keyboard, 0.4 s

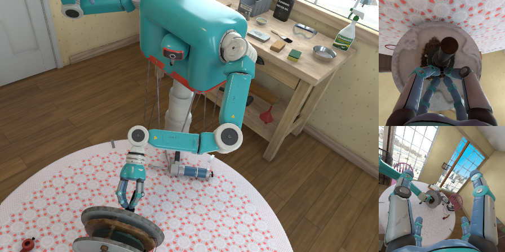R -291 356 962, 45 7 -89, -87 27 -42, 126, tips 0 -73 123, 72 0 123, 0 72 123, -72 0 123. L -83 819 450, -4 57 -82, 77 54 33, 14, tips 0 14 122, 13 0 122, 0 -13 121, -13 0 122. Camera 986, 9 70 70, 99 -13 0

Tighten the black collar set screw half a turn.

L> f1 w1 x6 thumb 0 -4 -2 index -5 0 -3 middle 0 6 -2 ring 7 0 -3
